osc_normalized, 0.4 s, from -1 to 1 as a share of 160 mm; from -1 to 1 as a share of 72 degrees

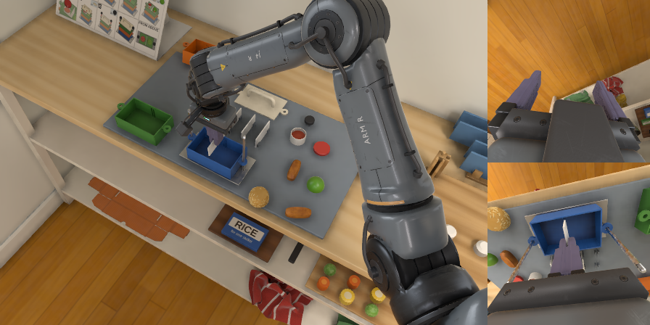R 195 -731 952, -6 -6 -100, 66 -75 0, 2. L 385 -76 771, 0 0 -100, 0 -100 0, 94. Base. Camera 360 -93 1794, -20 -53 -82, -95 32 2

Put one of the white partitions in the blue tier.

[0.001, -0.004, -0.054, -0.004, 0.016, 0.000, 1.00, 0.000, 0.000, 0.000, 0.000, 0.000, 0.000, -1.00, 0.000, 0.000, 0.000]
